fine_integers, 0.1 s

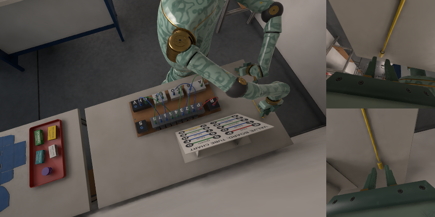R 629 -164 855, 26 -25 -93, 68 73 -1, 24. L 375 71 856, -47 43 -77, -68 -73 0, 24. Base. Camera 282 -682 1801, -22 25 -94, 87 50 -7
62899,-16412,85506,10228,26032,-2026,2364,37542,7091,85577,-25562,10059,9228,2364,0,0,0

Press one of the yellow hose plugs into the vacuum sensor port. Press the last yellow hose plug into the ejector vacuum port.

62878,-16465,83911,10215,26021,-2014,2364,37509,7020,84038,-25572,10072,9178,2364,13,6,0
